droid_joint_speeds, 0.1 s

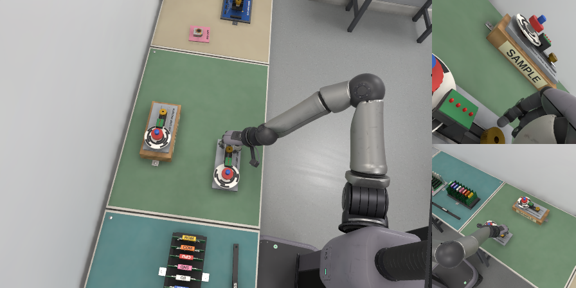R joints 164 55 -19 123 42 23 -89, 433 -336 890, 0 -1 -100, 99 -17 0, 20, tips 13 17 105, 12 62 105, 6 37 62, -8 34 56. Torso joints 765. Base. Camera 475 131 1894, 1 -43 -90, -98 -20 9

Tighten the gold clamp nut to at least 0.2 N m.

[-0.01, -0.01, 0.01, 0.00, -0.01, 0.00, 0.02, 0.75, 0.000, 0.000, 0.000, 0.000, 0.000, 0.000, 0.000, 0.000, 0.000, 0.000, 0.000, 0.000, 0.000, 0.000, 0.000, 0.00]
